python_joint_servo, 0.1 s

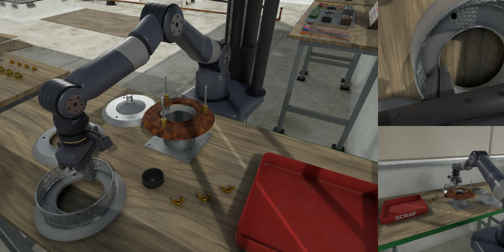R joints -4 63 35 0 82 -114, 699 46 28, 0 0 -100, 88 47 0, 2. Torso joints 424. Base. Camera 891 509 507, -64 -49 -60, -61 79 0
arm.servo_j([-0.071, 1.104, 0.609, 0.000, 1.432, -1.995])
arm.gripper.move(0.002)
torso.move(0.424)
base.move(0.000, 0.000, 0.000)

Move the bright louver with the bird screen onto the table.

arm.servo_j([-0.071, 1.105, 0.607, 0.000, 1.434, -1.994])
arm.gripper.move(0.014)
